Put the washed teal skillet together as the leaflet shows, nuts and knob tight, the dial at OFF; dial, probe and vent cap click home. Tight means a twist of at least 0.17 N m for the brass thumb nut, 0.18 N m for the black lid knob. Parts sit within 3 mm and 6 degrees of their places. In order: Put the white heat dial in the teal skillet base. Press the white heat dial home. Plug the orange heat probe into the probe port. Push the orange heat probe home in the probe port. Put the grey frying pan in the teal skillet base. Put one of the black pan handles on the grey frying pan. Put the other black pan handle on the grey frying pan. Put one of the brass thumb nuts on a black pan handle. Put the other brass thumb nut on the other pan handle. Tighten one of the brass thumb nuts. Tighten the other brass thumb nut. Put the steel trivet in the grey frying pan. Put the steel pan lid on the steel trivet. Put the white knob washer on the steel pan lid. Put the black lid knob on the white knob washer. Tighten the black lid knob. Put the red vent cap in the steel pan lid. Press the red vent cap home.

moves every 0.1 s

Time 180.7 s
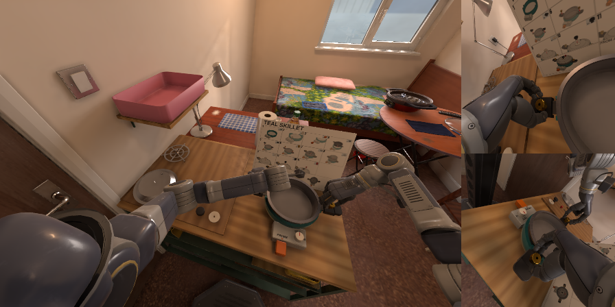C544 R598644323500600501400500496032t515523625i523570625m506571625r490540566l479539559e611595253 L531644345501600500523500403032t515477624i524429626m507430625r490460566l479461560e460610313

R499499499500500499500 L498500499500491501500e510495502
hold
hold
R499499499t500501500m500499500 L499499499t500499500i500502500m500501500
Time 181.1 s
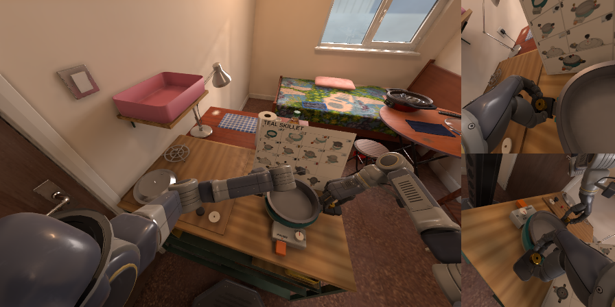C544 R598644323501600501400501496032t515523625i523570625m506571625r490540566l479539559e611595253 L531644345500600500531500405032t515477624i524429626m507430625r490460566l479461560e462609314

R500499499499500500500t500506500i500496501m500495500 L500499499500499500500t500495500i500506500m500505500
R500499499498499501500m500495500 L501499500
Rt500505500i500496500m500495500 Lt500495500i500506500m500505500
Rt500505500i500493500m500495500 Lt500495500i500506500m500505500
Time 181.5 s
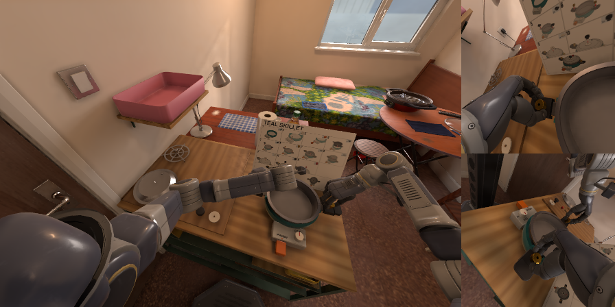C544 R599644323500600499400500495023t515528625i523566626m506566625r490540566l479539559e611595254 L531644346500600500532500405023t515473625i524435626m507435625r490460566l479461560e463609314

Rt500505500m500495500 Lt499500500i500506500m500505500
Rt499500500i500494500m500499500 Lt500501500i500506500m500502500
Rt500505499i500497499m500498499 Lt500494499i499503499m500502499
Rt501512497i499495498m500495498r500500498l500501498 Lt501486497i499504498m499504498r500500498l500500498
Rt501518495i499493497m500493497r500500497l501500497 Lt501482495i498506497m499506497r500500497l501500497
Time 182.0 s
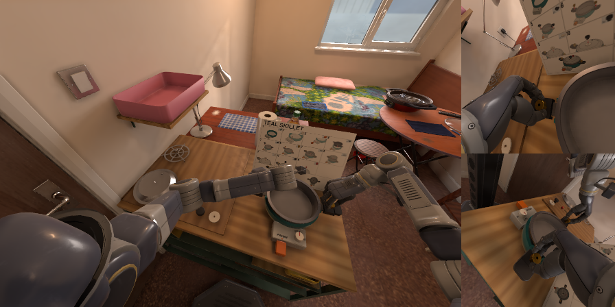C544 R599644323500600499400500495018t515529625i524562626m506563626r490540566l478539559e611595254 L531644346500600500532500405019t515472625i524439626m506437625r490460565l479461559e463609314

Rt501514496i499494498m500494498l501501497 Lt501486496i499506498m500505498
Rt501514496i499493498m500493498r500500497l501501497 Lt501486496i499508498m500506498r500500497l501499497
R498499499500502500500r500500497 L498499500500502500500r500500497
R498499499500511500500t501515496i499492498l500500498 L498499499500511500500l500500498
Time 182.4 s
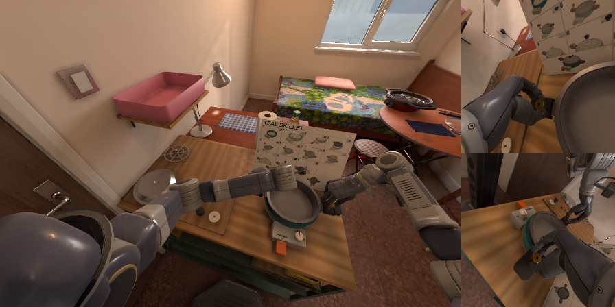C544 R598644323500600499400500496017t516530625i524562626m507563626r490540562l479540555e611595254 L531644346500600500531500405017t515471625i524439626m506438625r490460561l479460555e462609314

R498499499500522500500m499493497r500500497l500500498 L498499499500522500500t501485496m500506498r500500497l500500498
R499499499500535499500t501516495l500500498e504518467 L498499500500535500500l500500498e467501503
R499500499500544499500t502516495r500501497l500501498 L498500500500545500500t501483495i498509497m500507497r500499497l500499498
R499500499500548500500l500501498 L498499499500549500500t501481494m500508497l500499498e456497500
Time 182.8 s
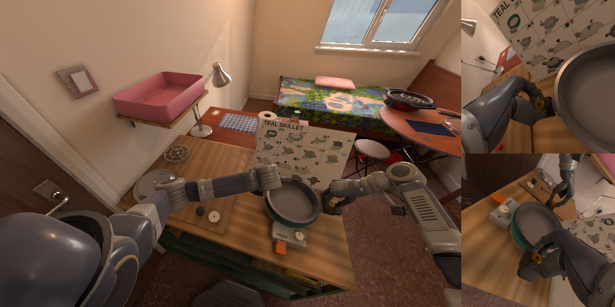C544 R598644323500600499410501543016t514531625i524561626m506563626r490541559l479540553e612602241 L531644346500600500483500401017t516471625i524439626m506438625r490460559l479460553e449609315

R499499499500549500500t503517495i498492497m500492497r500501498 L499499499500549500500i498510497r500499498
R499499499500548500500i498491497m500491497l500501499 L499500500500549500500r500499499l500499499e464489502
R499499499500548500500t504518494i498490497m500491496r499501499 L498499500499549499500r500499499l500499499
R499499499500547500500 L498499500499547499500
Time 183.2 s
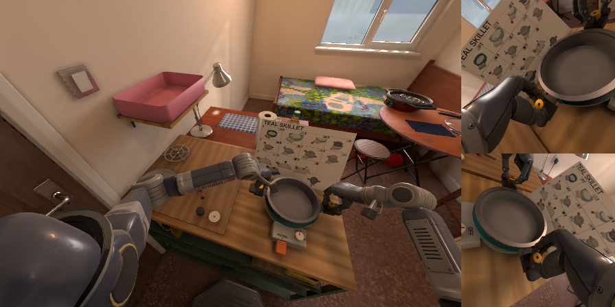C544 R599644323500600499461500592016t514531625i524562626m506563626r490542557l478542551e607612226 L531644346499600500422499438017t516470624i525439626m507438625r490458557l478458551e434605316

R499499499500545500500m500490496r499501499e484516490 L498499500500545499500
R499499499500544500500r500501499 L498499500500545499500r499499499
R499499499500544499500 L499499500500545500500
R499499499499546499500 L499499500500546500500
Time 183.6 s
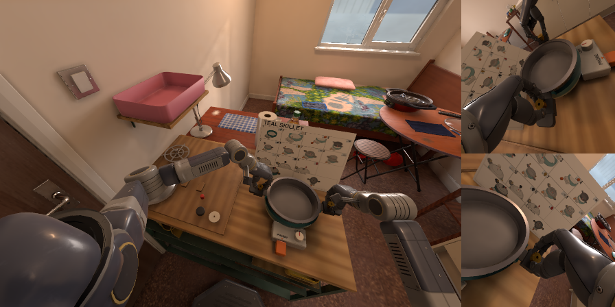C544 R598644323499600500526500597016t515531624i524562626m506563626r490543556l478542551e599620225 L531644345499600501400499500017t516470624i525439626m507438625r490457556l478458551e434599320

R500500499499548500500e487509525 L499499500499548500500
R500500499500549500500 L499499500499549500500
R500499499499549499500 L499499500500549500500
R500499499499543499500e494495538 L499499500500544499500
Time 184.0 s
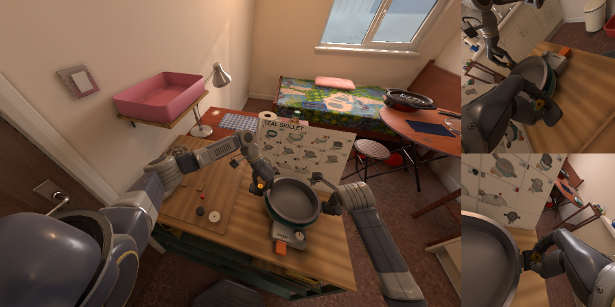C544 R598644323499600501578500563016t516531624i525562626m506563626r490543556l478542551e593623237 L531644346499600501419499559017t516470624i525439626m507438625r490457556l478458551e449593325

R499499499500534499500 L499499500499535500500
R499499499500522500500 L499498499500522500500
L499498499500509500500
R499499498500502500500
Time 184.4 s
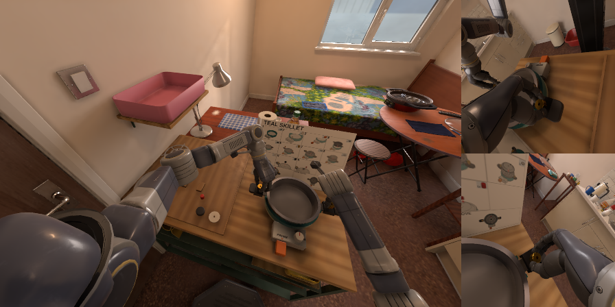C544 R598644323500600501597500524016t516531625i525562626m506563625r490543556l478542551e591622245 L531644345501600500452500588017t516470624i525438626m507438626r490457556l478458551e460589326

hold
Rm499492497 Lt500484495
Rt501508498i499495499m500496499 Lt500492498i499505498m500504498
R500499499499499500500t500499500i500501500m501500500 Lt500501500i500499500m500499500
Rt500498500i500502500m500502500 Lt500502500i500498500m500498500
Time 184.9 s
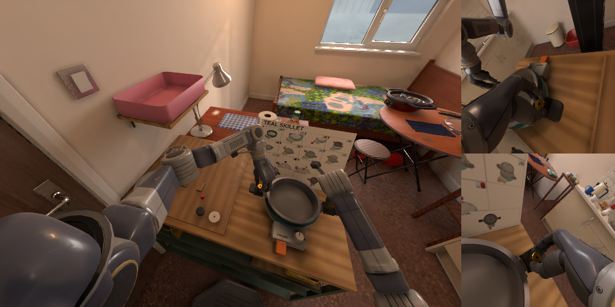C544 R599644323500600500597500524018t516530625i525562626m507563626r490543556l478542551e591622246 L531644345500600500452500588018t516470625i525438626m507437626r490457556l478458551e460589326

R499499499500500500500t500498500i500503500m500503500 Lt500503500i500497500m500498500
R499499499500500500500t500497500i500504500m500504500 L499500499t500503500i500497500m500497500
R499500499500498500500t499494500i500508500m500506500r500499502l500499502 L499500499500499501500t500506500i499492500m500493500r500501502l500501502
R499500499499490500500t499495499i499506499r500499504l501498503 L500500499500491501500t500504500m500495500r500501504l501502503
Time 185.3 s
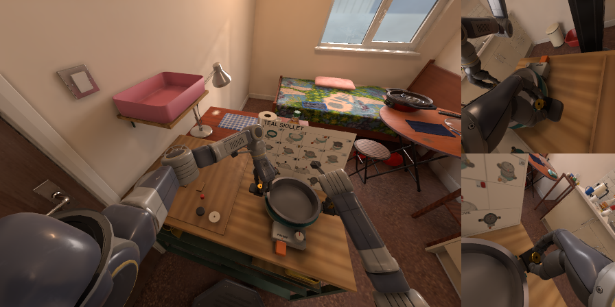C544 R599644323500600500597500525027t516526625i525568626m507567626r490542556l478542551e591622245 L531644346500600500451500587027t516474625i525433626m507432626r490458556l478458551e460589326

R499500499500480500500i499503499r500497505l501498506e507501484 L500500499500479500500i499496499r501503505l501502506e478507500
R499499499500466500500t499500500r500499506l500499503 L498500498500466500500r500501506l500501503
R499499499500454500500 L498499498500454500500t499500500r500500504l500500502
R499499499500449500500r500501503l500500502e511498463 L499499499500449500500i500501500r500499503l500500502e454518488
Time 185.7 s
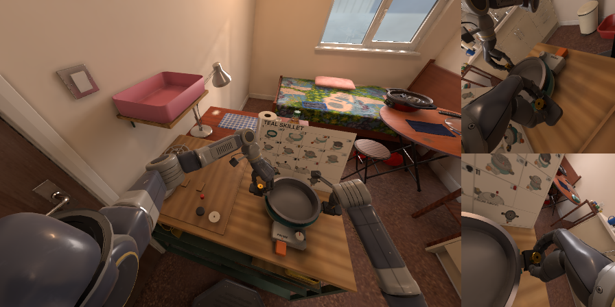C544 R599644323500600499574501567032t515523624i524571625m507570626r490540563l478540556e594623234 L531644345499600500417499555033t515477625i524429625m507429626r490460563l478460556e446594324

R499499499501449500500r500500502 L499499499500449500500r500500502
R500499499501451500500r500500502 L500499498500451499500r500500502e474522482
R501500499500452501500l500500502 L501499498500452499500l501500502e488532477
R501499499500453501500 L501499499500452500500r500500501
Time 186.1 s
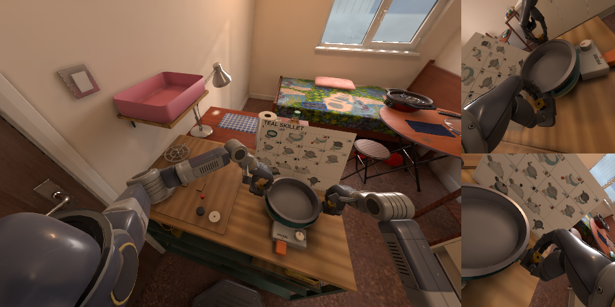C544 R598644323501600499518501598032t515523625i524571625m507570626r490541565l478540558e602618224 L531644346499600500400499493032t515477625i524430625m507429626r490459565l478460558e434604317

R500499499501453501500 L500499500500452500500
R500499500501453500500l501499501 L499500500500452500500
R500499500500450500500 L499500499500450501500l500501500
R499499500500447500500 L499500500500447501500
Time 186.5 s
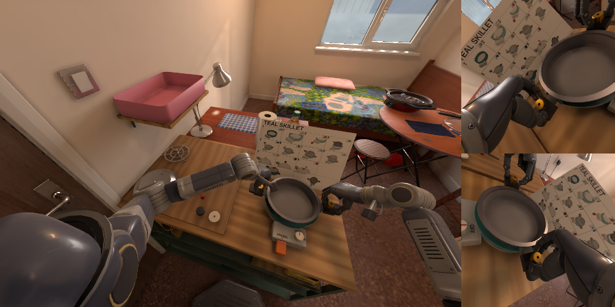C544 R599644323501600499442501581032t515523625i524571625m507570626r490541566l479539560e610609229 L531644346500600499436499423032t515477625i524430625m507429626r490459566l479461559e439612312

R499499500500446501500 L499500500500446501500
R499498500501447501500e507471547 L499501500500446501500e547497505
R499498499501454500500 L499500499500453501500
R499498499501464500500 L498499499501463502500e536492504
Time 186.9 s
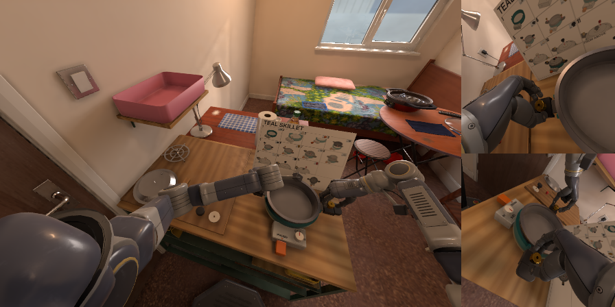C544 R599644323500600501402500519032t515523625i524571625m507570626r490541566l479539560e613597247 L531644346502600499507499400032t515477625i524430625m507429626r490459566l478461559e456612312

R498499499500479500500 L498499498500478502500
hold
L498500498500499500500
R499499499500500500500
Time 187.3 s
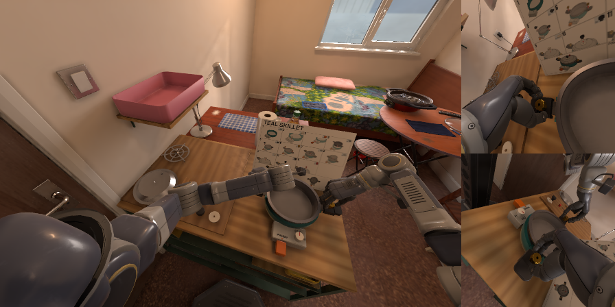C544 R598644323500600501400500500032t515523625i524571625m507570626r490541566l479539560e612595252 L531644345500600500527500404032t515477625i524430625m507429626r490459566l478461559e462611312

hold
hold
R498500499500499499500t500503500i500498500m500496500 L500499500t500497500i500503500m500504500
R498500499t500506500i500495500m500494500 L500499500500499500500t500494500i500505500m500506500
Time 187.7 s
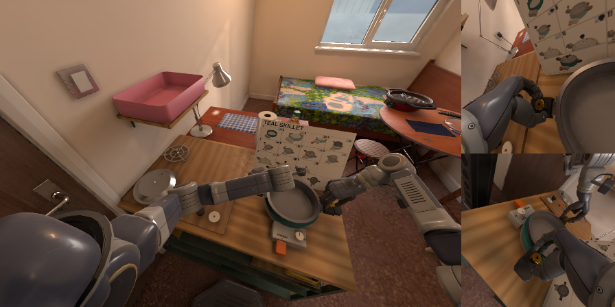C544 R598644323500600500400500499031t515524625i524570625m506570626r490541566l479539560e612595252 L531644345500600500526500404031t515476625i524430625m507430626r490459566l478461559e462611312

Rm500494500 L499499500i500505500m500506500
Rt500505499i500495500m500494499 Lt500495500i500505500m500506499
Rt500500499i500495500m500494499 Lt500500499i500505500m500506500
Ri500495500m500499500 Li500506500m500503500
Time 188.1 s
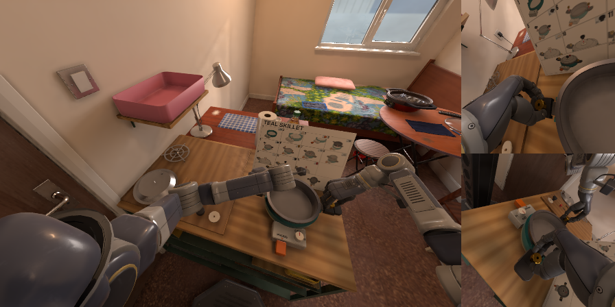C544 R598644323500600500400500499021t515528624i524564625m507564626r490541566l479539560e612595252 L531644346500600500527500404021t515472625i524437626m507437626r490459566l478461559e462611312

Ri500495500 Li500506500m499501500
Ri500499500m500498499 Lt500496499i500502499m499503498
Rt501507499i499498499m500495498l500501499 Lt501490498i499503498m499506497r500500499l500499499
Rt501512497i499496498m499493497r500500497l500500497 Lt501486497i499504498m500507497r500500497l501500497
Ri499495498l501500497 Li499505498l501499497
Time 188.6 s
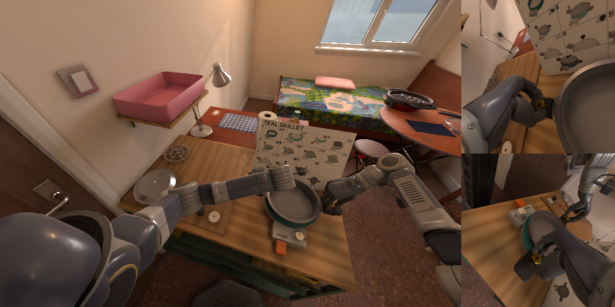C544 R598644323500600500400500499019t515528624i524562625m507563625r490541565l479539559e612595252 L531644346500600500527500404018t515472624i524439625m506438625r490459565l478461558e462611312

R499499499499502500500t501511497i499494498m499493497r500500497l501500497 L499499499500502500500r500500497
R499499500499511500500m500492497r500500497l501501497 L499499499500511500500i499506498r500500497l501499498
R499499500500522500500t501511497 L499499500500522500500m500507497l500500498
R499499499501534499500t501512497r500500497l500500498e503516467 L499500500500535500500r500500497l500500498e467501502
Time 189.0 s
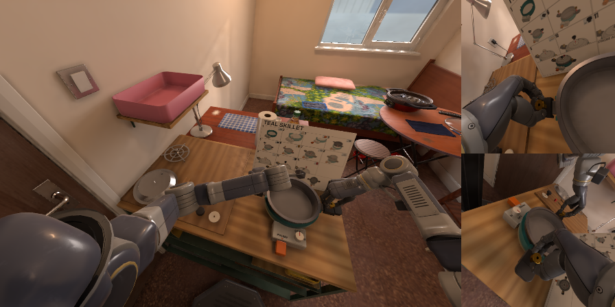C544 R598644323500600499401500515017t515529624i524561625m506562625r490541561l479540555e612597248 L531644346500600499511499401017t515472624i524440625m506439625r490460561l479460555e458612312

R499499499500544499500t501513497i499493498r500500497l500500498 L499500499500544500500t501487497l500500498
R499499499500548500500m500492497l500500498 L499499499500547499500t501486496r500499497l500499498e457498500
R499499499500548500500t502515496i499492498m499490497r500501497l500501498 L499499499500548499500t500484496i498507498m499508498l500499498
R499499499500548500500e490519467 L499499499500549499500t500483495i498508498m499508497r500499498l500499498
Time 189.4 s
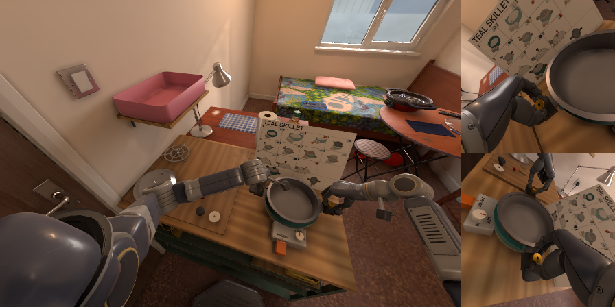C544 R598644323500600499433501574017t515529624i524561625m506563626r490541558l479540553e611606231 L531644346499600500446499416017t516471624i524439625m506439625r490459558l478459553e441611313

R499499499500548500500m499490496l500501499 L499500499500549499500r500499498
R499500499500547500500r499501499l500501499 L498500500500547499500t499484495l500499499
R499500499500547500500 L498500500500546500500r499499499
R499499498500546499500 L499500500500546500500
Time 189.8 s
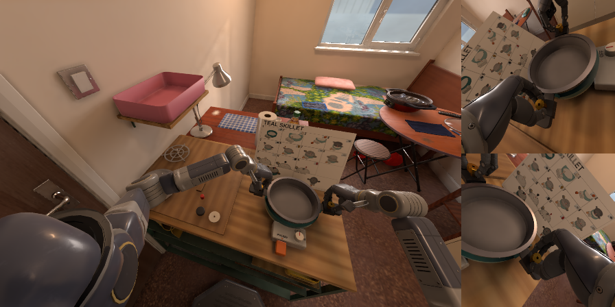C544 R598644323499600499497501600017t515530624i524561625m506562626r490542556l478541551e604615223 L531644346499600500404499472017t516470624i524439626m506439625r490458556l478458551e433605316

R499499498500546499500 L499499501499546500500
R499500499499547500500e485513520 L498499501499547500500
R500500499499548500500 L498500500500548499500
R499499498499548500500 L499500500500549499500t498485496i498510497r500499500
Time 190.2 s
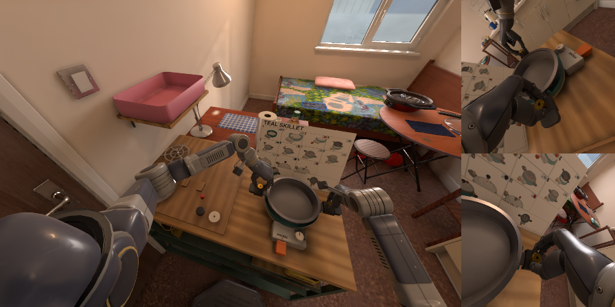C544 R598644324499600500555501584017t515530624i524561625m506562626r490542556l478541551e597621230 L531644346499600500405499532017t516470624i524439626m506439625r490458556l478458551e442598322

R499499498499548499500e491500539 L499499501500548500500
R499499499499542499500t500514496r500501499 L499499500500541500500
R499499499500532500500 L499499500500532500500
R499499498500519500500 L499499500500520501500t497486495i498510496
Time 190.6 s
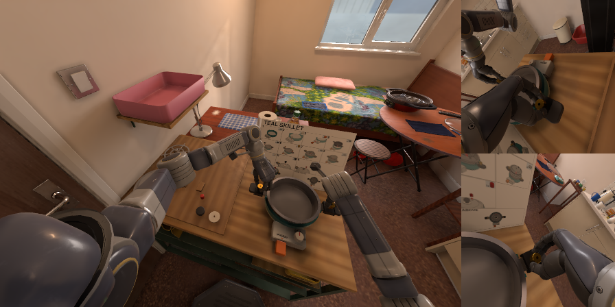C544 R598644323499600500596501529017t515530624i524561625m506562626r490543556l478541551e593621244 L531644346501600500448500585016t516470624i524438626m506439626r490457556l478458551e459591325

hold
hold
hold
L499499499500500500500
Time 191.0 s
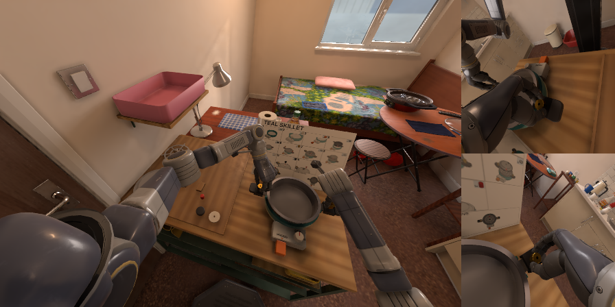C544 R599644323499600500598500522017t515530624i524561625m506562626r490543556l478541551e593621246 L531644346500600500454500589017t515470624i524438625m506438626r490457556l478458551e461589325

hold
hold
R499499499 Lt497485496
Rt499510497i498494498m500494498 Lt498490497i499507498m500506498
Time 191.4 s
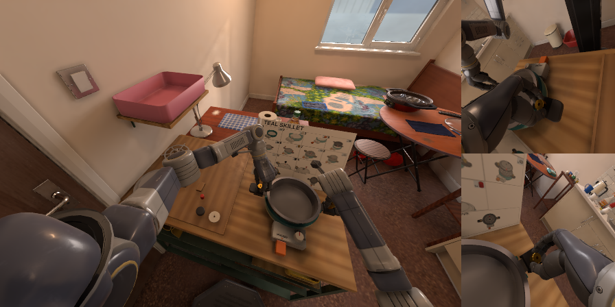C544 R599644323500600500597500522017t515530624i524561625m506562626r490543556l478541551e593621246 L531644345501600500454500589017t515470624i523439625m506438626r490457556l478458551e461590325

Rt500503499i499498499m500498499 L499499500500499501500t499497499i500502499m500502499
R499499499500499500500t500499500i500501500m500501500 L500499500t500501500i500499500m500499500
Rt500498500i501502500m500502500 Lt500502500i500498500m500498500
Rt500497500i500503500m500503500 Lt500504500i499497500m500497500
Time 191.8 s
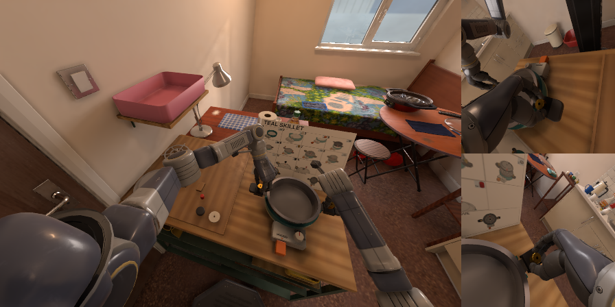C544 R599644323500600500597500523021t515527624i525563626m506564626r490543556l478541551e593621246 L531644346500600500454500589021t515472624i524436626m506436626r490457556l478458551e462589325

Rt500496500i500505500m500505500r500500501 Lt500505500i499495500m500495500
R499500498499496499500t500495500i500507500m500506500r500497503l501498503 L499500499500496500500i500493499m500493499r500500503l500500503
R499500498499485499500t500498500i500505500r500498506l500498505 L499500499500485500500i500495500m500495500r500500504l501502505
R499499499500473500500t500499500m500502499r500499504l500499504 L499499499499473500500i500498500r500504505l501503505
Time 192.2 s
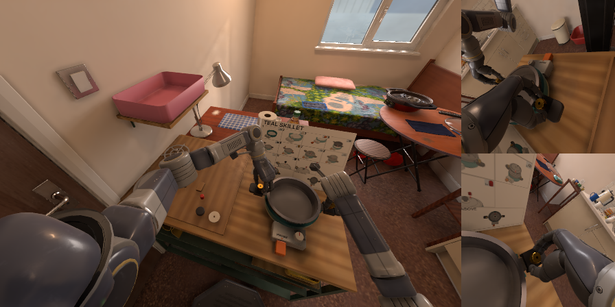C544 R598644323500600499593500538031t515523624i524570626m506570626r490540560l478539555e593621243 L531644346500600500441500580032t515476624i524429625m506429625r490457560l478459555e458591325

R499499499500460501500i499501500r500500503l500500502e509503466 L499499499500460500500r500502505l501502504e460518493
R499499499500451500500r500500502l501500502 L498499499500451501500r500500503l500500503
R499499499501448500500r500500502e514495463 L499499498500448500500r500499503l500500502
R499499499501449501500r500500502 L500499498500449499500r500500502l500500502e468524480
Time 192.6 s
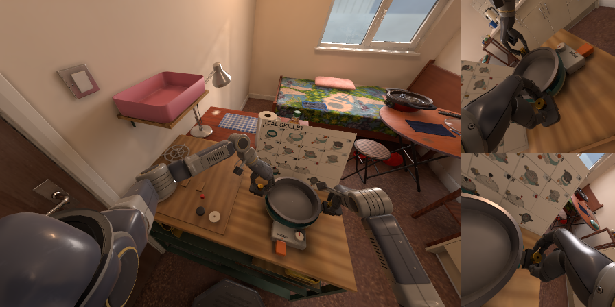C544 R598644323501600499553501585032t515523624i524570626m506570625r490540563l479539557e598621229 L531644346499600500405499531032t515477624i523430625m506429626r490459564l478460558e441600321

R500499499501451501500r500500502l500500502 L500499498500451499500e480526479
R500500499501452500500r500500502 L500499499500452500500r500501501
R500500499500452500500r500500502l500500502 L500500500500452500500r500501501
R501499500500452501500 L499500500500451500500
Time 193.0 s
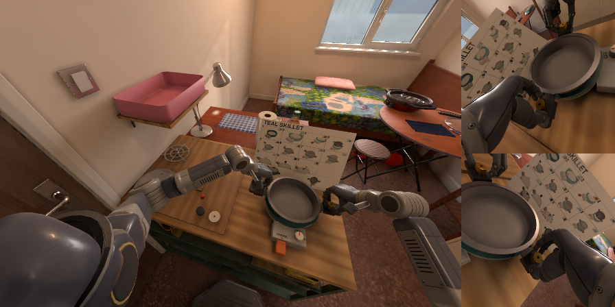C544 R598644323501600499475501597032t515523624i524570626m506570625r490540565l478539559e606613223 L531644346500600500412500452032t515477624i523430625m506429626r490460566l478461559e435609313

R500499500500450501500 L499500499500450500500
R500499500500448501500 L499499500500448500500
R499498500501447500500 L499500500500446501500e538506500
R499498500501446500500 L499501500500446501500
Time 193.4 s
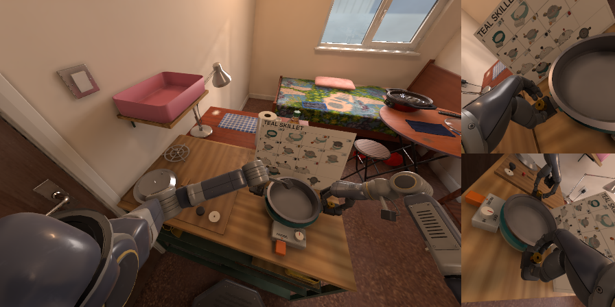C544 R599644323501600500414501552032t515523624i524570626m506570625r490540566l478539559e613603235 L531644346501600499471500404032t515477624i523430625m506429626r490460566l478461559e445615310

R499499500500451500500 L499500499500451501500
R498499500500461501500 L499500499500460501500
R498498499501475500500 L498499499500474501500e526493503
R499498499501489500500 L498499498500489501500
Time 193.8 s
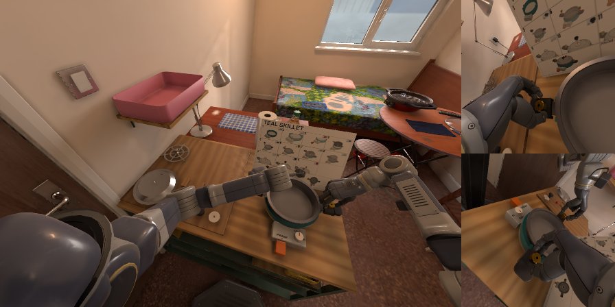C544 R598644323500600501400500504032t515523624i524570626m506570625r490540566l478539559e612596250 L531644346501600500521500402032t515477624i523430625m506429626r490460566l478461559e460614310

R499499498
hold
hold
R499500500499500499500t500504500i500494500m501496500 L499500500500499501500t500496500i500504500m500506499
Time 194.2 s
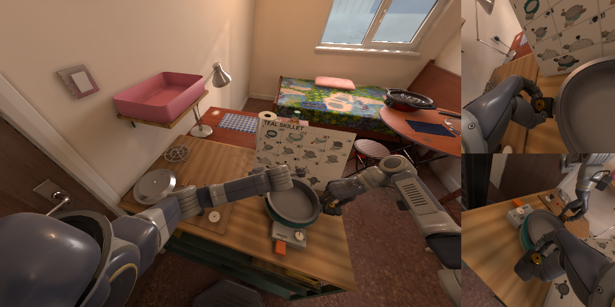C544 R598644323499600501400499504032t515523624i524570626m506570625r490540566l478539559e612595251 L531644346500600500521500402032t515477624i523430625m506429626r490460566l478461559e461613311

R499500500499499499500 L499501499
Rt500504500i500494500m500496500 Li500505500m500506499
Rt500504500i500494499m500496500 Lt500497500i500505500m500505500
Ri500494500m500496500 L498499499i500505500
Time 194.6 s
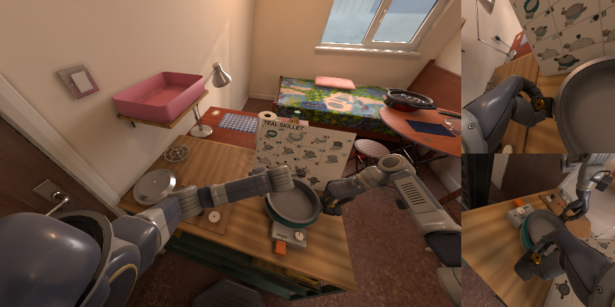C544 R598644323500600500400500503021t515528624i524563625m506565625r490540566l478539559e612595252 L531644346500600500522500403021t515473624i523436625m506436625r490460566l478461559e462613310

Rt500503500i500499500m500496500 Lt500497500i500505500m500504500
Rt500501500i500499500m499500500 Lt500501500i500501500m500501500
Rt500507498i499496498m500498499r500500499l501500499 Lt500494499i500503499m500503499r500500499
Rt501514496i499493497m500495497r500500497l501500497 Lt501487497i499506498m500505498r500500497l501500497
Rt501517495i499491497m500493497 Lt501483495i499508497m500507496
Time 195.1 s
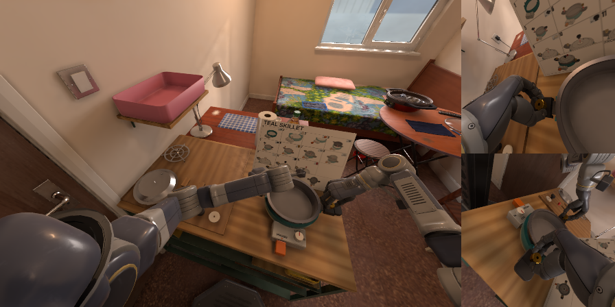C544 R598644323500600500400500503018t515530624i524562625m506563625r490540564l479539558e612595252 L531644346500600500522500403018t515471624i524438625m506438625r490460564l479461558e461613310

Rr500500497 Lr500500497
R498499499500502499500m500493498r500500497l501500498 L499499500500501500500t501484495i499509497m500509497r500500497l501499498
R498499499500512499500i498491497l501500498e504502489 L499499500500511500500l501499498
R499499499500525500500r500500497l500500498 L499499500500523500500m500508497r500500497l500500498
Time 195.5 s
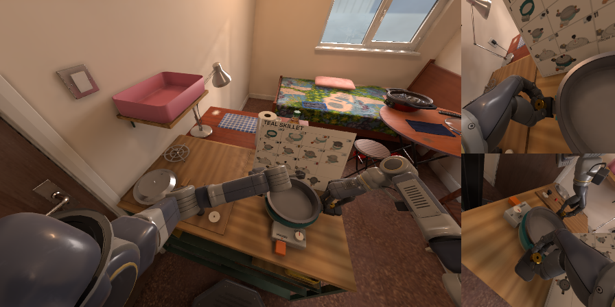C544 R598644323501600500401501510017t515530624i524561625m507563625r490540561l479539555e613595249 L531644346499600500516500401017t515471624i524439625m506439625r490460561l479460555e460614311

R499499499500538500500l500500498 L499499499500535500500r500499497l500500498
R499499499500548500500t503515495m499493497r500501497l500500498 L499499499500543499500e460502499
R499499499500553500500 L499499499500547499500r500499498l500499498
R499499499500553500500r500501498l500501498e491521461 L499499499500548500500
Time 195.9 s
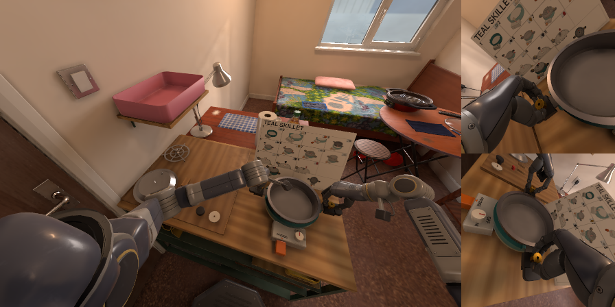C544 R599644323501600499435501576017t514530624i524561625m506563625r490541558l479540553e612605232 L531644346499600500449500414017t515471624i524438625m506439625r490459558l479459553e445614310

R499499499500552500500 L499499499500548500500
R499499499500552500500 L499499499500547499500r500499499l500499499
R499499499500551500500t504515496r499501499l500501499 L498499500500546499500
R499499499500551500500 L498499500500546500500
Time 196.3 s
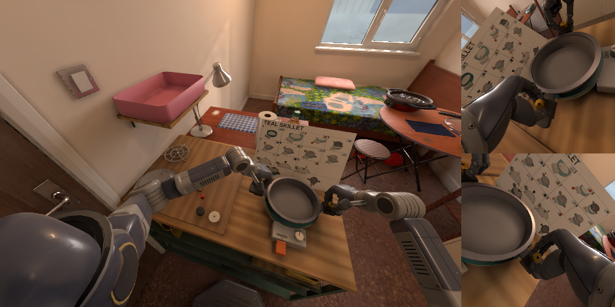C544 R598644323500600499497501600017t514531624i524562625m506563625r490541557l478541551e606613223 L531644346499600501409500459017t515470624i524438625m506439625r490459557l478458552e435610313

R500499499500552500500 L498499500499546500500r499499499l500500499
R500499499500553499500e484514525 L498499500499547500500
R500499499499554499500 L498499500500548500500
R500499499499554500500 L499499500500549500500
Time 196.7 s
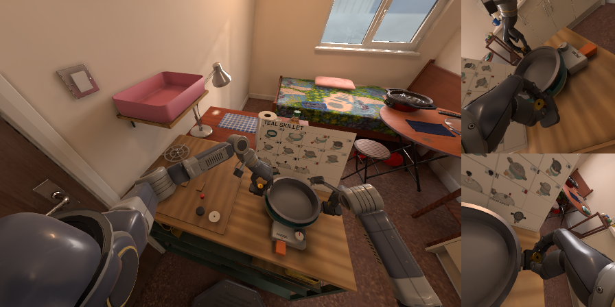C544 R598644323499600500575501566017t515531624i524562625m506563625r490542556l478541551e598620231 L531644346500600501407499536017t516470624i524438625m506438625r490458556l478458551e440602319

R500499499500546500500e490499540 L499499499499549500500e541475518
R499499498500536499500 L499499499499548500500
R499498498500521499500 L499498499500542500500
R499499499499508500500 L499498499500533500500
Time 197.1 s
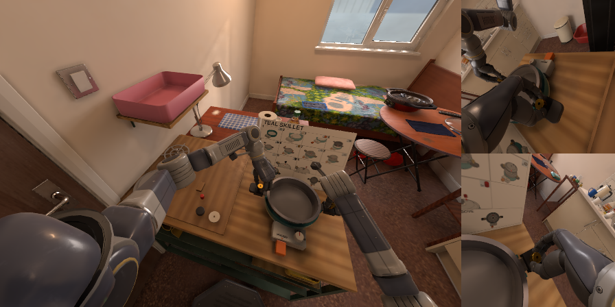C544 R598644323499600501596501528017t516531624i524562625m506562625r490542556l478541551e594620244 L531644346501600500442500582017t516470624i525438625m506438625r490458556l478458551e457592325

L498498499500519501500
L498498499500507501500
hold
hold
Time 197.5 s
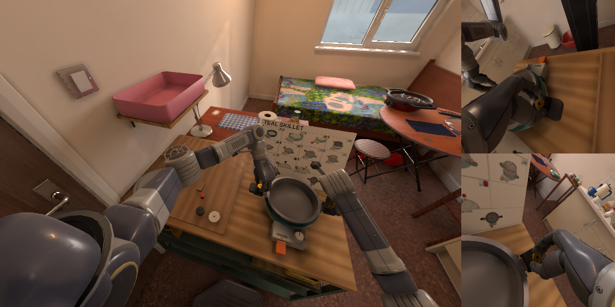C544 R598644323499600500596501527017t516531624i524562625m506562625r490542556l478541551e594620245 L531644346501600500457500590017t516470624i525438625m506438625r490458556l478458551e462590325

R499498498500499500500t501509498i499494499m500496499r500501500 Lt500491497i498506498m500505498
Rt500502500i500499500m500499500r500501500 Lt500498500i500501500m500501500
R500499499t500499500i500501500m500501500r500499500 Lt500501500i500499500m500499500
Rt500498500i500502500m500503500r500499500 Lt500503500i500498500m500498500
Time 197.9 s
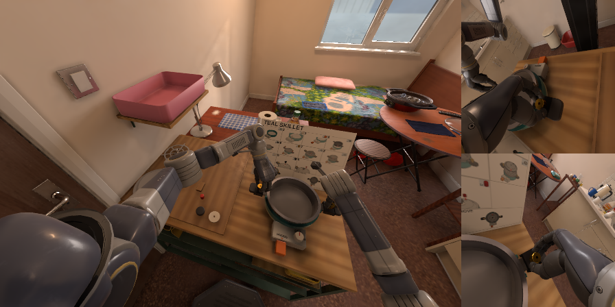C544 R598644323499600500596501527019t516529625i525563626m506563625r490542556l478541551e594620245 L531644346501600500457500590020t516471624i525436626m507436626r490458556l478458551e463590325

R499499499500500499500t500497500i500504500m500504500 L499499499499499502500t500504500i500497500m500497500
R498499499501497498500t500495500i500506500m500505500r500500501l500499501 L499500499499497502500t500505500i500494499m500494499r500501501l500501501
R498500499501488499500t499495500m500504500r500498503l501498503 L499500498500487501500m500494499r501503503
R499500499500477500500t499497500i499503500m500503500r500499506l501498505e507500480 L499500498500476501500t499502501i499497500m500496500r500501506l501502505e473511499
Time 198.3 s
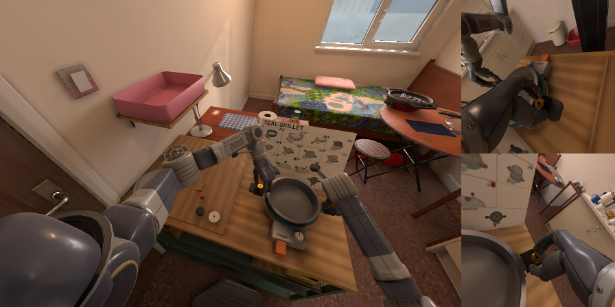C544 R598644323500600500594500535029t516524624i525569626m506568625r490541557l478540552e595620242 L531644346499600500449500586030t516475624i525431625m507431625r490459557l478459552e461591325

R499499499500465500500 L499499498500463500500r500501505l501501504
R499499499500456500500r500500503e512498464 L499499499500454500500t499501500
R499499499500452500500r500500502l500500502 L498499499500450500500r500500502l501501503
R500499499501452500500r500500502 L499499499500449500500r500500502e462519484
